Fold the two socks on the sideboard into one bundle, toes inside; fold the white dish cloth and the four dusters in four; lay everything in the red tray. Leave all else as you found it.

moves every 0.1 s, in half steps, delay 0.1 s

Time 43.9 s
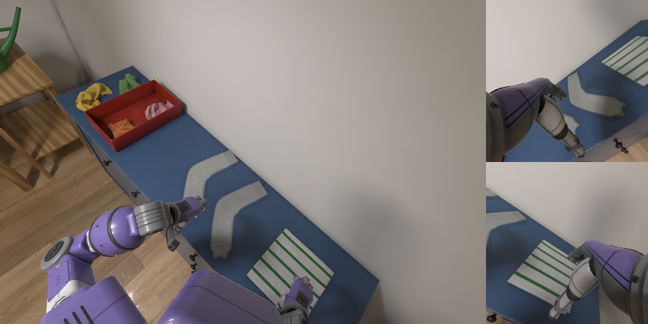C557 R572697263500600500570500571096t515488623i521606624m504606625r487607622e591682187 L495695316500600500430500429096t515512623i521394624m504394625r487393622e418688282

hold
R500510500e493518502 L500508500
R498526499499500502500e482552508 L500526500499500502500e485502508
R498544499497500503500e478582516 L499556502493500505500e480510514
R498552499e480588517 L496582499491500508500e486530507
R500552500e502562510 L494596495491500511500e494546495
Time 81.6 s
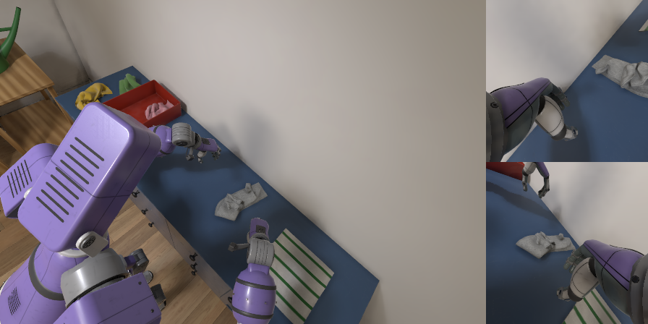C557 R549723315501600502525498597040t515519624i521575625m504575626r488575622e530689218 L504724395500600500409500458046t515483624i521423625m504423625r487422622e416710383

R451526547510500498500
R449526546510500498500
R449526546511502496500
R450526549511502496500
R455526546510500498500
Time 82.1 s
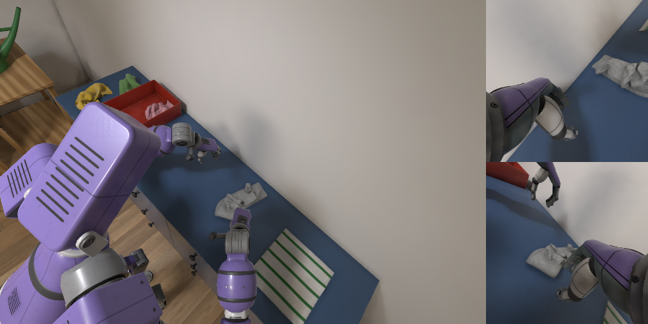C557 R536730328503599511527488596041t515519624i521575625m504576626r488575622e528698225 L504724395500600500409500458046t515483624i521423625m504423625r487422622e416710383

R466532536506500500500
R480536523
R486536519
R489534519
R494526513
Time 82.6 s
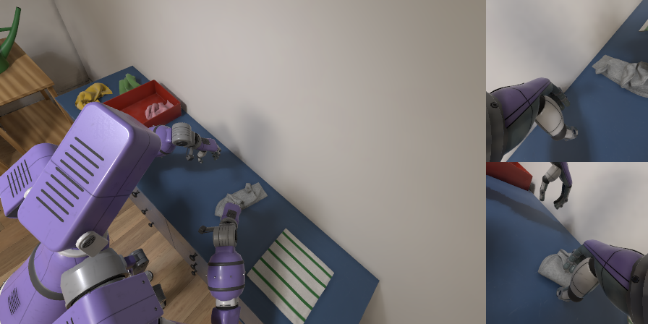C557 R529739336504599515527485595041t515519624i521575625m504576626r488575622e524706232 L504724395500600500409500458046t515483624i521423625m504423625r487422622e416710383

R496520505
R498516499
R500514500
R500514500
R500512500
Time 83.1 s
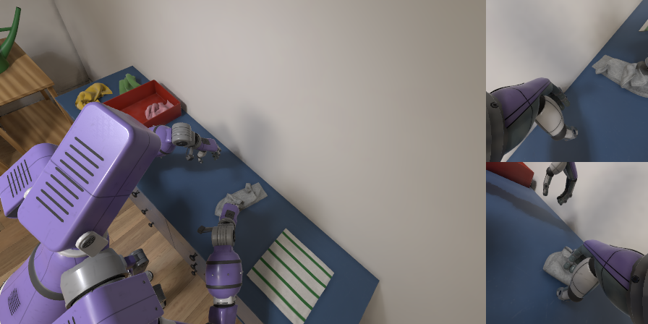C557 R528744338504599515527485595041t515519624i521575625m504576626r488575622e522709233 L504724395500600500409500458046t515483624i521423625m504423625r487422622e416710383

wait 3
Rt500501501m500499500r500499500
R502506501t500505501i500496501m500495500r500494500
R502506504t500505500i500496500
Rt500507500i500495500m500495500r500494500
R502508504t500507500i500494500m500494500r500494500
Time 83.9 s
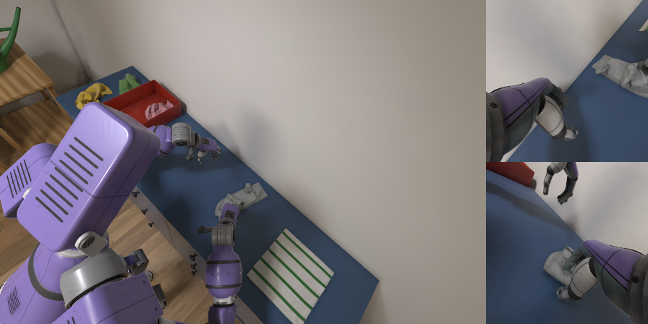C557 R528744338504599515527485595037t515520625i521572626m504572626r488571622e522709233 L504723395500600500409500458046t515483624i521423625m504423625r487422622e416710383

R502506504t500505500r500494500
R503506503t500506500i500495500m500494500r500494500
R503506503t500506500i500494500m500494500r500494499
R500506503500500500500t500506500i500494500m500494500r500494499
R500506503t500506500i500494500m500494500r500494500
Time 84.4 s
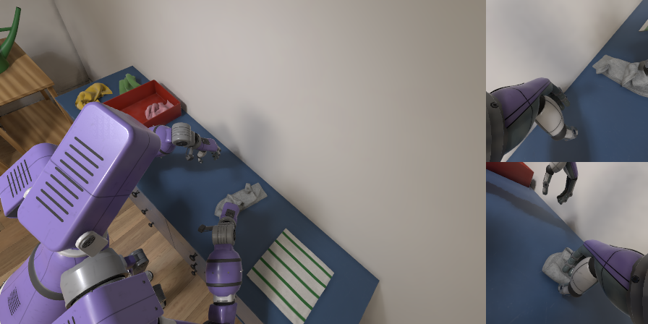C557 R529744339504599515527484595021t515529625i521565626m504565626r488563622e522710234 L504724395500600500409500458046t515483624i521423625m504423625r487422622e416710383

R502508501t500506499i500493499m500494499r500495500
R502508501t500507499i500493499m500494499r500495500
R502508501t500506500i500493500m500494500r500494500
R502508501t500505500r500495500
R502508501t500506500i500493500m500495500r500495500
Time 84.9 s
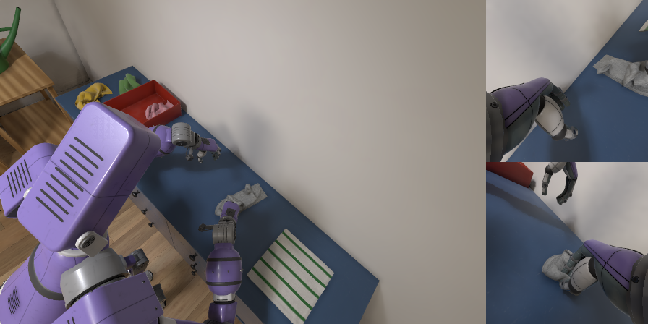C557 R529744340504599516526483595007t515536625i521558626m504558625r488554622e522710235 L504724395500600500409500458046t515483624i521423625m504423625r487422622e416710383

R502510501t500509499i500492498m500494499r500494500
Rt500507499i500491498m500494499
R500510500t500507498i499495498m500498499
Rt501521493i498488496m500495498
Rt503534486i497481492m501491496
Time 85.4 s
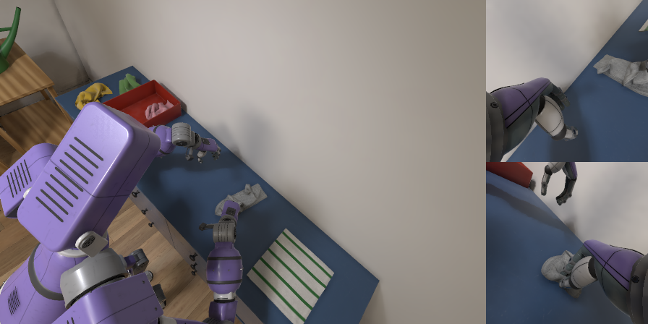C557 R529744341504599516526483595003t515535626i522553626m504554626r487548623e522710236 L504724395500600500409500458046t515483624i521423625m504423625r487422622e416710383

Rt505543479i498477489m501489495r500499499
Ri497477489m501489494
Rt504543479m500488494
hold
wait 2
Rm503490495
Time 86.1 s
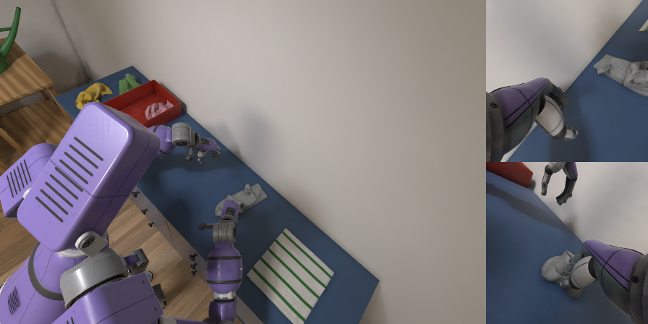C557 R529744341504599516526484595001t515536626i521552626m502553625r487548622e522710236 L504723395500600500409500458046t515483624i521423625m504423625r487422622e416710383

R501506498497502500500
R503494500496504502500
R505484504493506502500
R503476505493506502500i497476488
R502472507493506502500
R502472507493506502500m501489494
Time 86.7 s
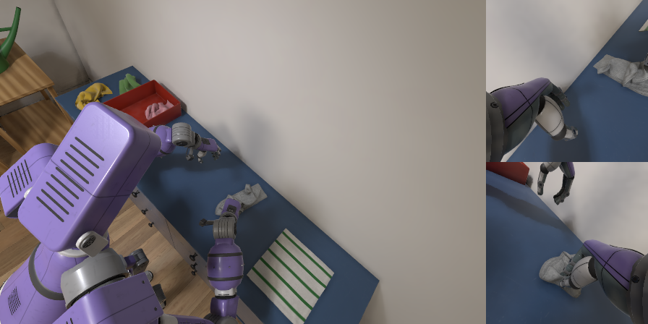C557 R529741342504599512530488595001t515537626i521552626m503553625r487548622e523709239 L504724395500600500409500458046t515483624i521423625m504423625r487422622e416710383

R505474507496508502500e513486522
R506478511496508502500
R509480514495508503500
R511480515495510503500
R511480515493510502500
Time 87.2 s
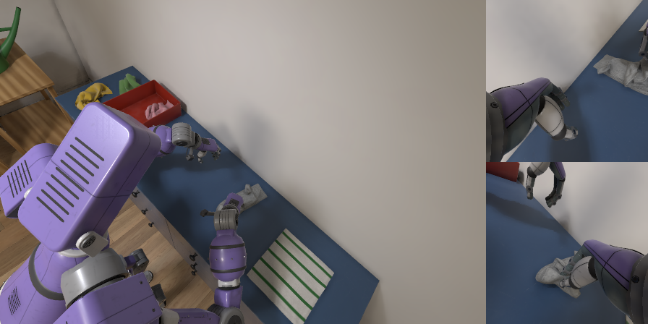C557 R531734344502600506537493593001t515537626i522552626m502553625r487548622e526706245 L504724395500600500409500458046t515483624i521423625m504423625r487422622e416710383

R511480512494508500500
R511480512496508502500
R512480513495510503500
R511484515495510503500
R516486519495510503500
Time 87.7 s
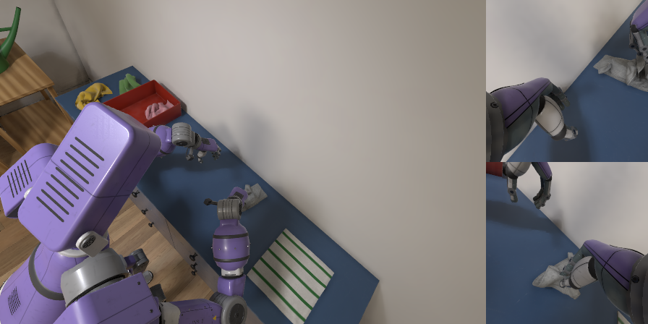C557 R534728348500600501546500589001t514537626i522552626m502553625r487548622e528703255 L504724395500600500409500458046t515483624i521423625m504423625r487422622e416710383

R518490519493510502500
R521490518493510502500
R518490519495510503500
R518490519495510503500
R520490520495510503500
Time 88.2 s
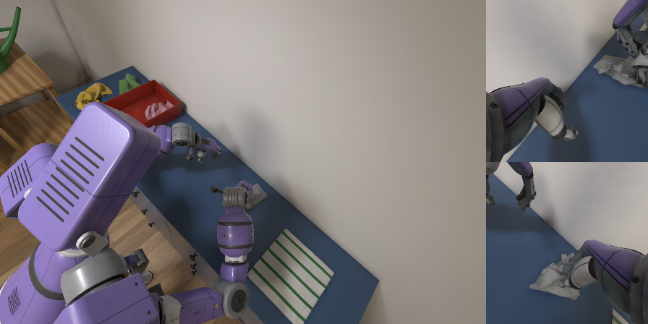C557 R538726352497600495553506585001t514537626i522552626m502553625r487548622e528700262 L504724395500600500409500458046t515483624i521423625m504423625r487422622e416710383

R520492520495510503500
R517492514496510502500
R508496507
hold
hold
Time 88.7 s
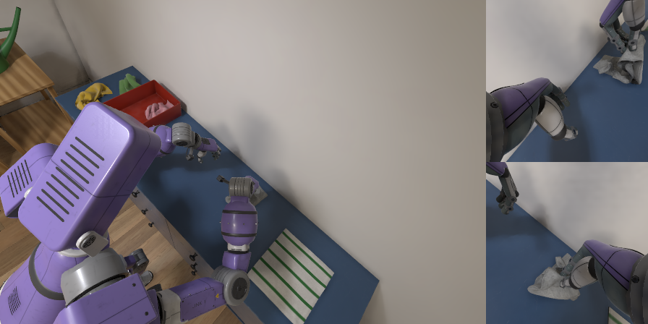C557 R543724356494599492560511580000t514537626i522552626m502553625r487548622e528696269 L504724395500600500409500458046t515483624i521423625m504423625r487422622e416710383

hold
hold
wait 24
R509502508499504502500
R518504513497508503500
R520506517497508503500
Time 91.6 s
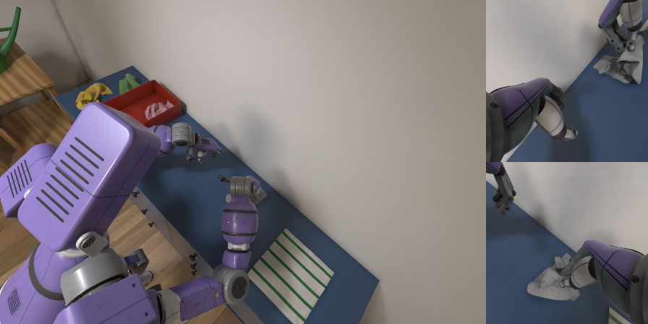C557 R544724357493599491562512578000t514537626i522552626m502553625r487548622e528696271 L504724395500600500409500458046t515483624i521423625m504423625r487422622e416711383

R521506516499508502500t506542479
R521506516499510502500
R521506516496510502500
R520506517496510502500
R521506516499510502500
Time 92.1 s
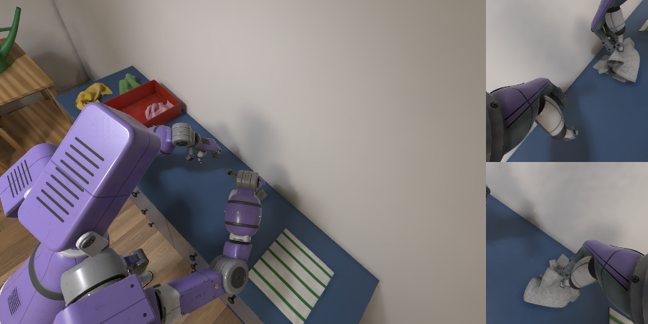C557 R549726361490599489567515572000t514537626i522552626m502553625r487548622e527694276 L504724395500600500409500458046t515483624i521423625m504423625r487422622e416711383

R518508513500508500500
R516512509500506500500
R515516510500506500500
R515516510499508502500
R515514510499508502500
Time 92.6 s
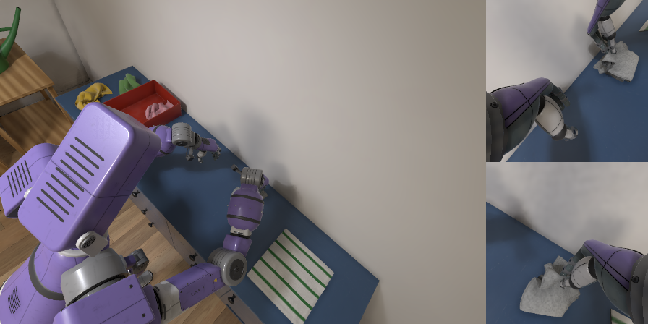C557 R554730365487599489573517567000t514537626i522552626m502553625r487548622e525692282 L504724395500600500409500458046t515483624i521423625m504423625r487422622e416711383

R515514510500506500500
R516514509498506499500
R515516510500508500500
R511516509500506500500
R509520505
